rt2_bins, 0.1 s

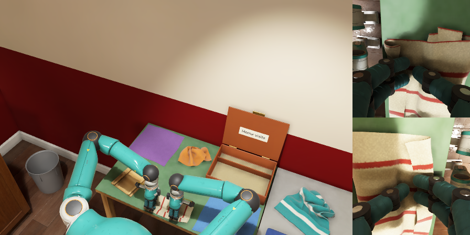R 390 -66 18, -3 0 -100, -99 -10 3, 4, tips 0 -11 145, 12 10 146, -12 10 146. L 386 55 17, -2 -1 -100, 100 0 -2, 3, tips 0 10 145, 12 -10 146, -12 -9 146. Base. Camera -341 -406 1336, 68 32 -66, 43 -90 0

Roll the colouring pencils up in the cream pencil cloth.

0 128 128 128 128 128 128 184 128 124 128 128 129 128 128 129 128 128 128 128 128 128 128 175 128 132 128 128 125 128 128 124 128 128 128 128
